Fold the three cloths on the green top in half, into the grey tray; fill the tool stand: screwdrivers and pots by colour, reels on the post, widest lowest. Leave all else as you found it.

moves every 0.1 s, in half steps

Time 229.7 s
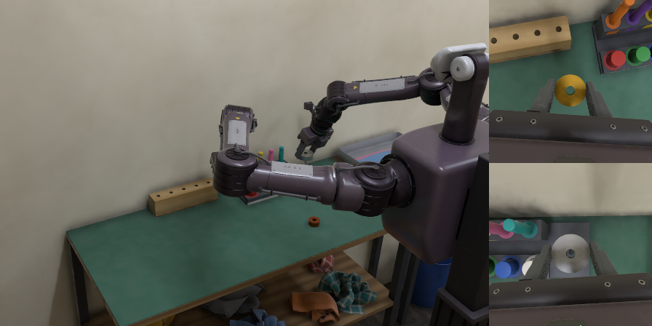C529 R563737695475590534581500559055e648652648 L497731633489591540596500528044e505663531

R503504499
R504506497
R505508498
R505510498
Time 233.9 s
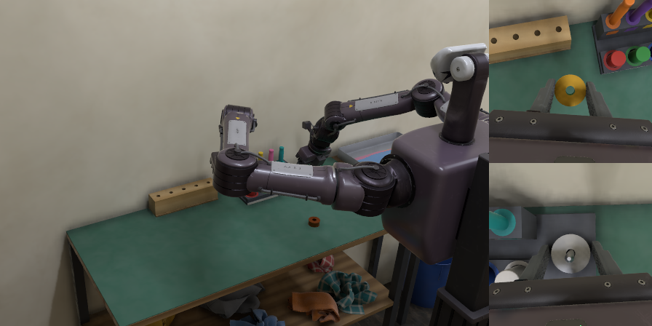C529 R563755695475591535582500558065e646662649 L497731633489591540596500527044e505663531

hold
hold
hold
R504486497 L510498503
R504470497 L519498508
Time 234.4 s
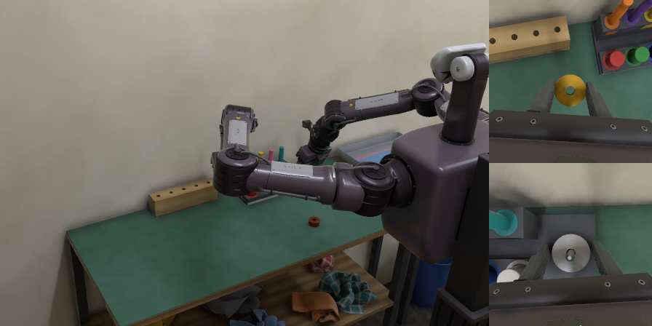C529 R563753695475591535582500558064e646662649 L498731634489591540596500527044e505663531

R504456497 L526496512
R506448497498498499500 L530496516
R506444497 L532498517
R509444496e505468496 L535500519
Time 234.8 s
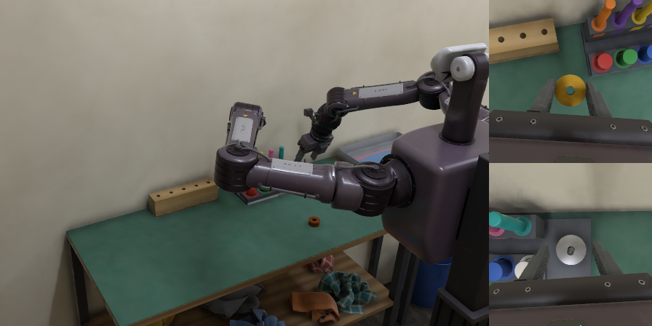C529 R563742695475591534581500559064e648656649 L504731637488591540596500528044e505662535

R523448492498500499500 L541498525
R542452489496500498500 L551498532
R567464486495498497500 L560498540
R584474484493498496500 L565498544e515492560
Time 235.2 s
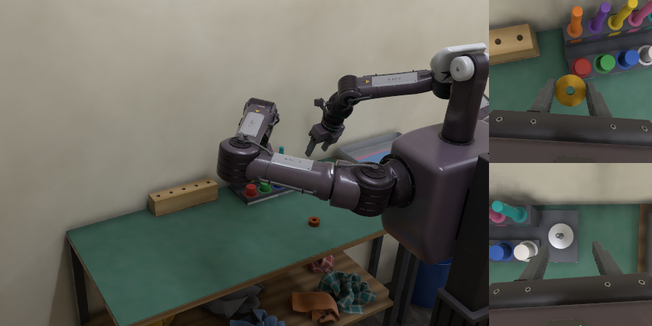C529 R574733692477592531581500559064e658648651 L516731646489591540596500527044e507662544

R589480483492498493500 L565500547e518492562
R588480480492498493500 L563500548e522496564
R589480478492498493500 L562500545e525500564
R588480480490498493500 L562498545e529498564
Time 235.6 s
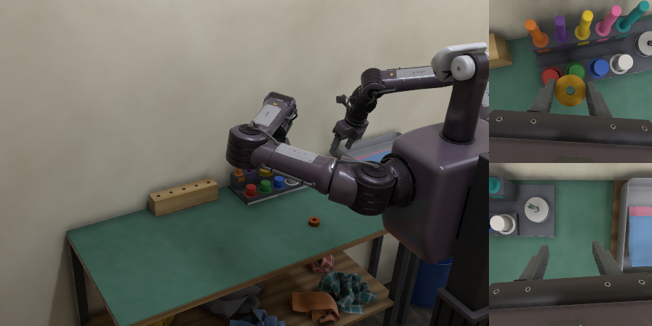C529 R594728688481595525580500561064e675643652 L529731656489591540596500528044e511660558

R588482480490500493500 L564498546
R588482480491500495500 L563498548
R587480482491498495500e566490488 L563500548
R588480480492498493500e561488483 L561500547
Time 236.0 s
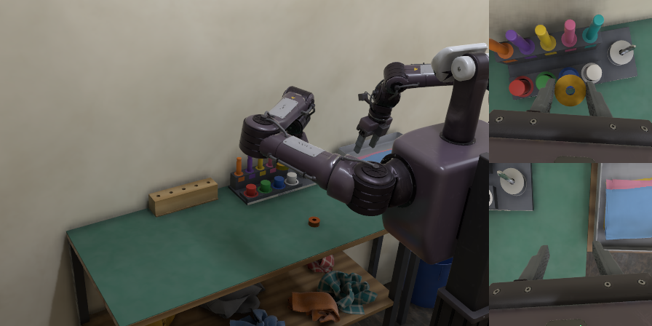C529 R613724685484597519579501561064e692641650 L543732668488591540596500528044e519660571

R581480476490498493500 L554500548
R576484473489500492500 L550500550
R567486473490500490500 L545500552
R562486470490500490500 L539500553
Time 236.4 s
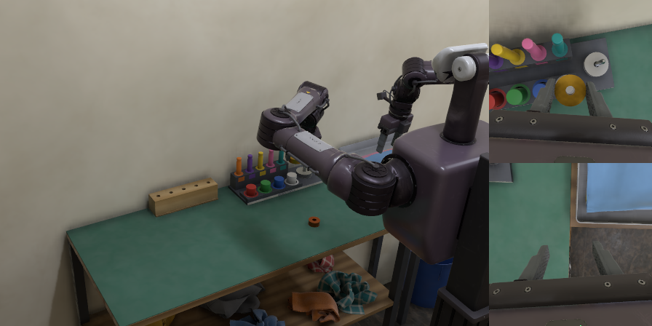C529 R630721679490599511579501562064e704641646 L554732680488591540596500528044e530661584

R558486468487500491500e523482483 L535500553e559500546
R558486468487500491500e519476481 L535500553e567500544
R559484466488500489500e519482481 L533500552e570504543
R556486469490500490500e517482482 L531504548
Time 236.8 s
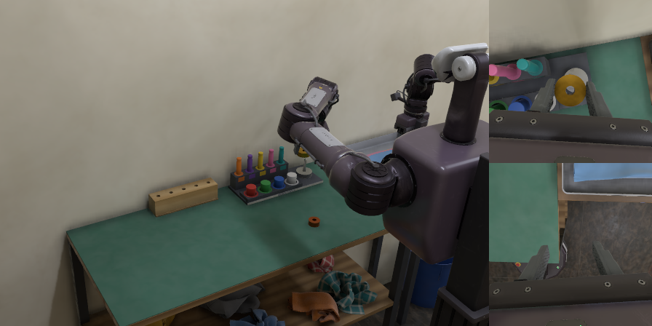C529 R643718672498600502579501562064e711637642 L562733692488591540596500527044e544661594

R534490480492500493500e506486489 L520514531
R512496491e496494498 L508522511
L500520500
R497498496 L497514496
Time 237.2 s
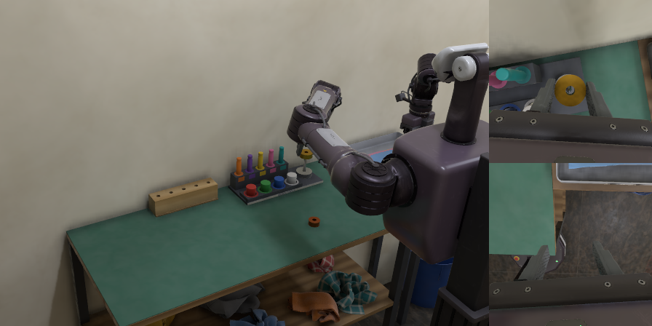C529 R646718671500600499579501562064e713636640 L564737696488591540596500528044e550663597

hold
hold
hold
hold
hold
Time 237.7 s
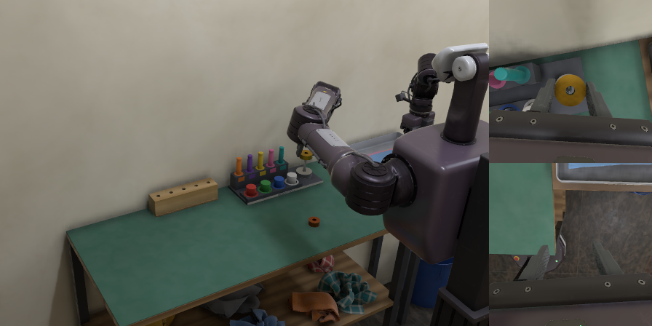C529 R646718671500600499579501562064e713636640 L564738696488591540596500527044e550664597

hold
R497498496 L498498495
R496498495 L497500494
L497500494
R498498495
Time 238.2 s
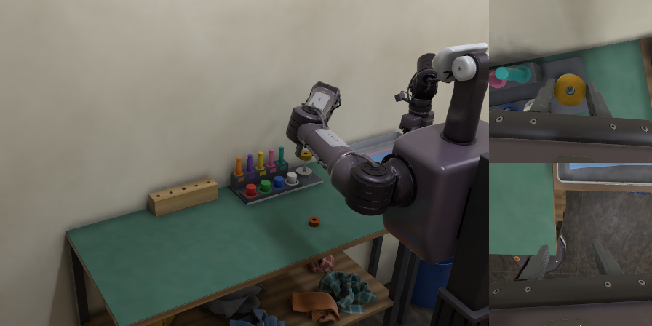C529 R646718671500600499579501562064e712635640 L563738696488591540596500527044e550664597

hold
hold
hold
L499500497
L499504497
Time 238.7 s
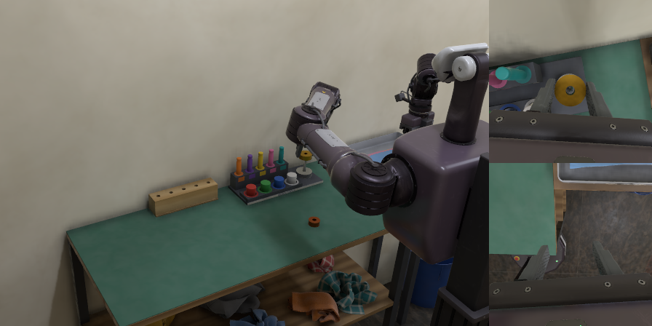C529 R646718671500600499579501562064e713636640 L563738696488591540596500528044e550664597

L500508496
L500508496502502501500
L500508496
L500510496
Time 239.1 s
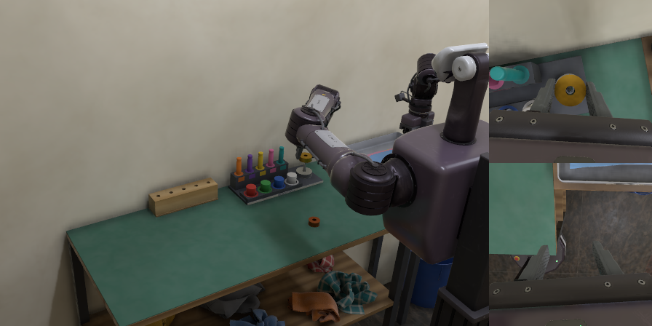C529 R646718671500600499579501562064e713636640 L563740696488590541596500527044e549665597

L497510496
L499508497
L499508497
L500508496
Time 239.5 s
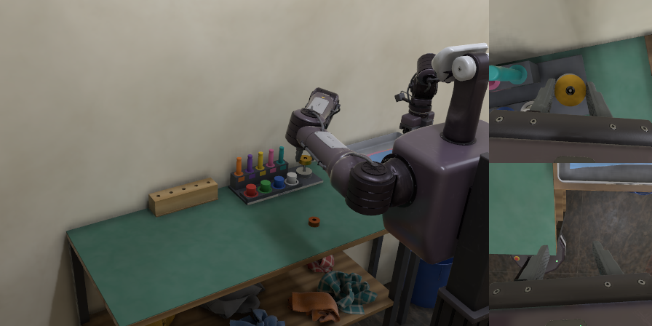C529 R646718671500600499579501562064e713636640 L563743696488590541596500527044e550667597

L500510496
L500510496
L499508497
L499508497
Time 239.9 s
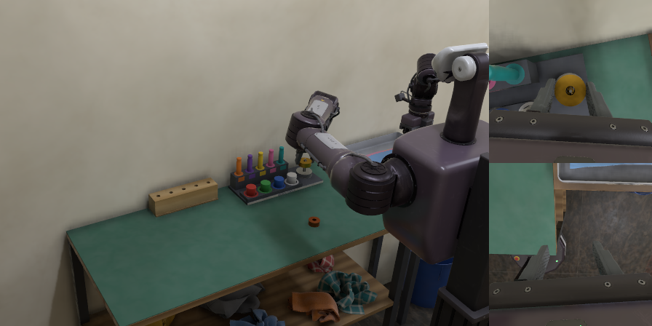C529 R646718671500600499579501562064e713636640 L563745696488590541596500527044e550668597

L500510496
L498510495
L498508495
L499508497
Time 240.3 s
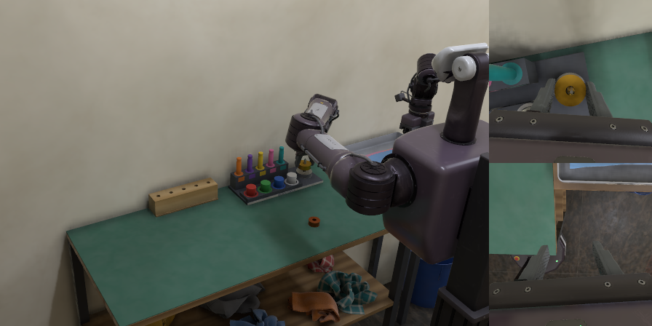C529 R646718671500600499579501562064e713636640 L563748696488590541596500527044e550669597

L499510497
L500510496
L500508496
L500508496
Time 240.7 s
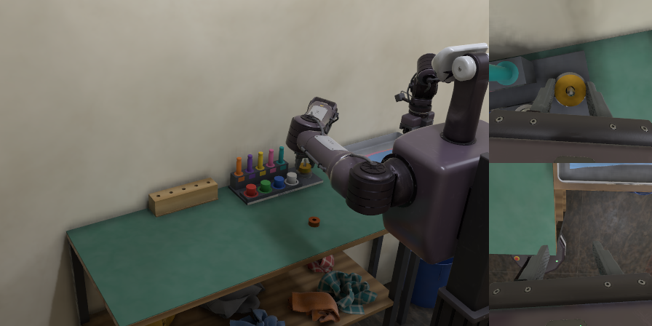C529 R646718671500600499579501562064e713636640 L563750696488590541596500527044e550671597

L499508497
L499506497
L500506496
hold
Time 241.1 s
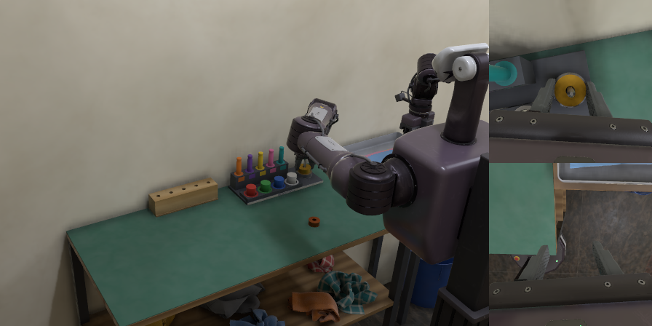C529 R646717670500600499579501562064e712635640 L563751696488590541596500527044e550672597

L499498497
hold
L500498496
hold
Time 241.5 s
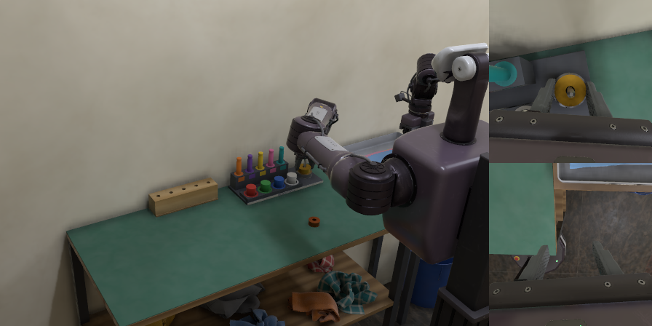C529 R646718671500600499579501562064e712636640 L563751696488590541596500527044e550672597

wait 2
L500498496500500500510
L500498496501500498509
hold
L497498496
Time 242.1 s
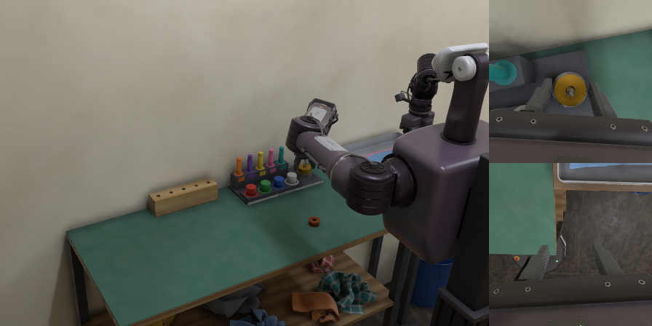C529 R646718671500600499579501562064e713636640 L564751696489590541596500527054e550672597

hold
hold
hold
hold
L500486496
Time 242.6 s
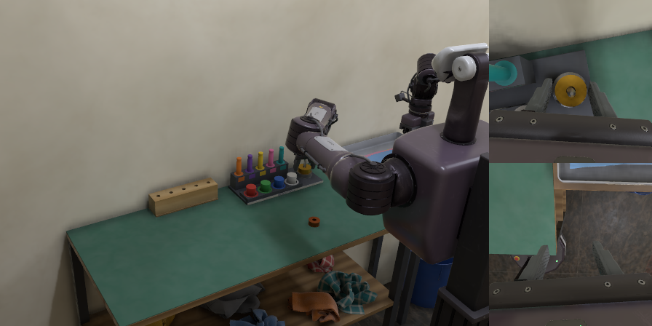C529 R646718671500600499579501562064e713636640 L563751696489590541596500527053e550672597

L501470494
L501456494
L499446493499498502500
L500446487
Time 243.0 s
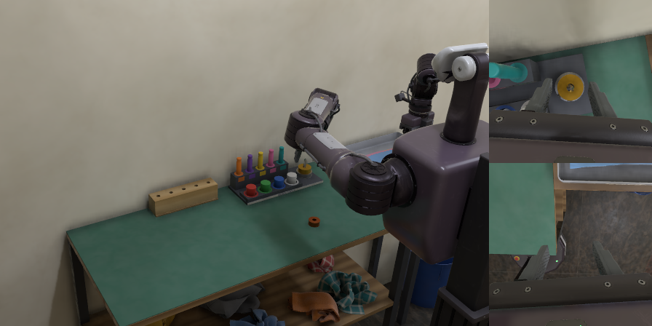C529 R646718671500600499579501562064e713636640 L564741695488590541596500527053e549667597

L504448480
L503464454498504499500
L502480426498508499500e435484460
L499494410500508500500e429494455
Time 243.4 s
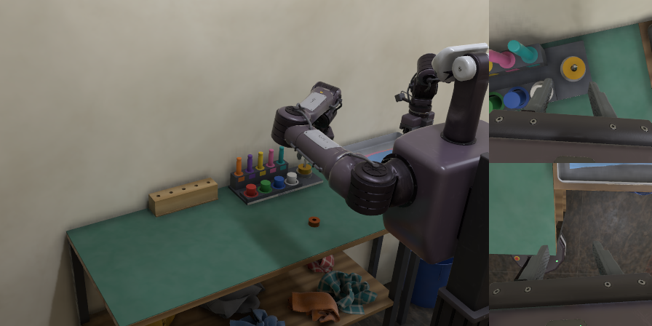C529 R646718671500600499579501562064e713636640 L564734683489591541597501524053e539662591

L501502407500508500500e434500450
L503506406498508499500e441504450
L502506408498508499500e446502448
L502506408500508500500
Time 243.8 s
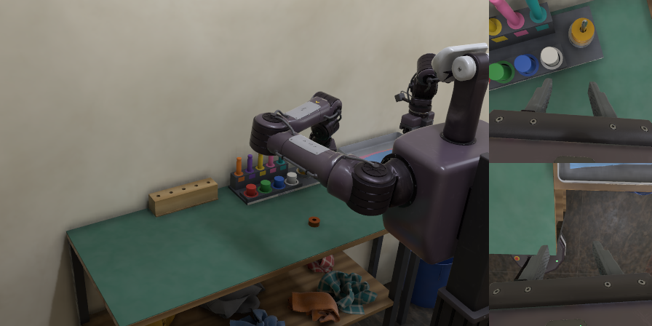C529 R646718671500600499579501562064e713636640 L565735663492591542598501518053e525662579

L502506408500510500500
L502506408498510499500
L501508407498508499500
L502506408500508500500
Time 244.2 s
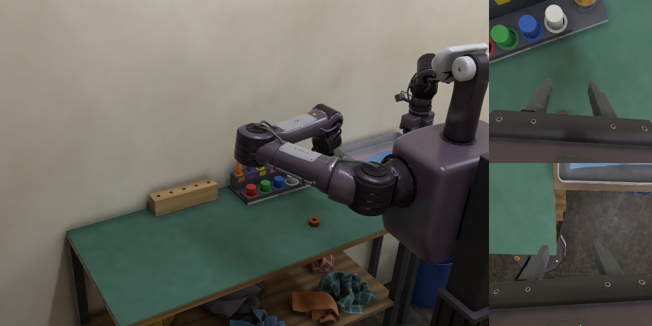C529 R646717671500600499579501562064e713636640 L565737643495591542599501511053e516664567

L501506410500508500500e471502445
L502512417498508499500e474504447
L502520428498508499500e479510455
L501528453
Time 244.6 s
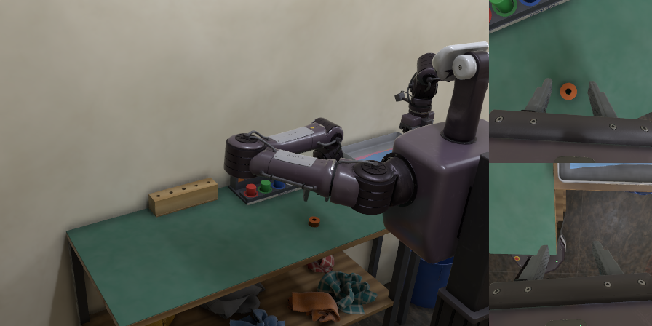C529 R646717670500600499579501562064e712635640 L566740626498591542600500505053e510665555

L499534477
L501534494
L501536498
L501534498
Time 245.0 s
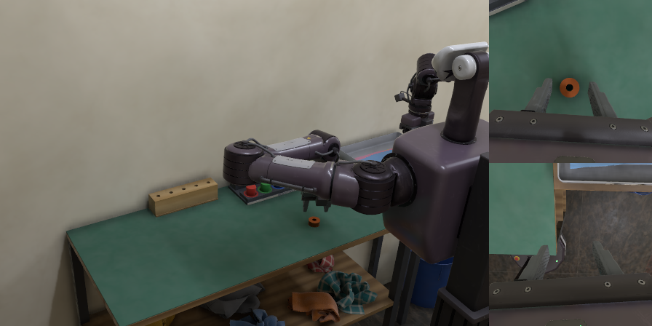C529 R646718671500600499579501562064e712635640 L566748625498591542600500505053e509670553

L499534497
L499534497
L499532497
L501526498
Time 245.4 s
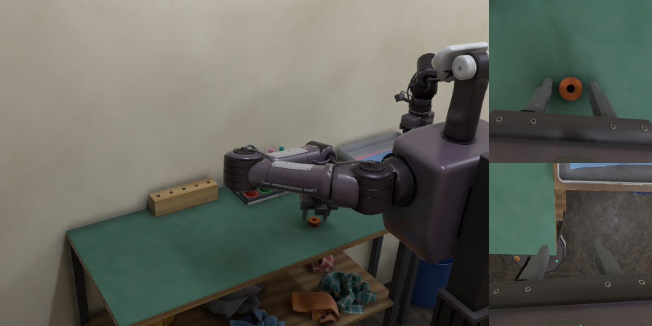C529 R646717671500600499579501562064e712635640 L566755625498591542600500505053e509674553

L501518498
hold
L498500499
hold
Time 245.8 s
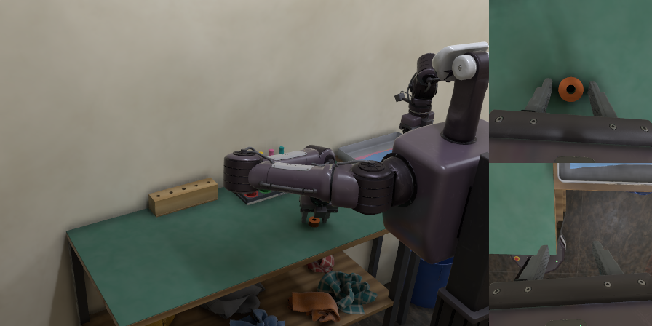C529 R646717671500600499579501562064e712635640 L566758625498591542600500505053e509675553

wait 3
L503500499
hold
hold
L500498500
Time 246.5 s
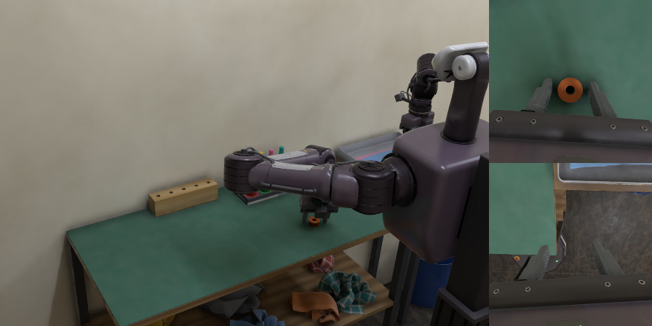C529 R646717671500600499579501562064e712635640 L566758625498591542600500505053e509675553

hold
hold
L501498498500500500495
hold
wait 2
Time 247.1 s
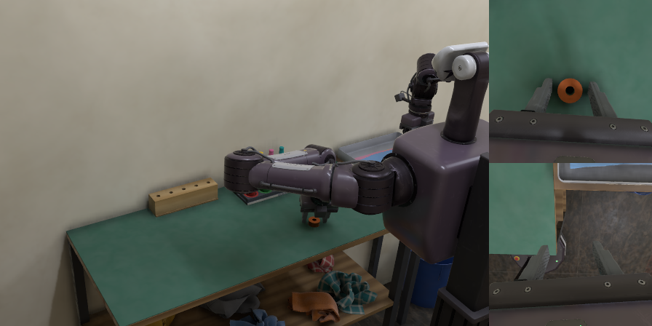C529 R646717671500600499579501562064e712635640 L566758625498591542600500505053e509675553

hold
L499500497500500500495
hold
L501498498500500500495
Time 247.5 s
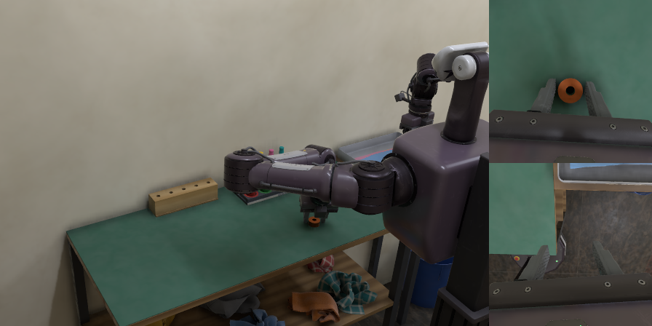C529 R646717671500600499579501562064e712635640 L566758625498591542600500505043e509675553

L501498498
L501498498502500501495
hold
L499500497500500500495
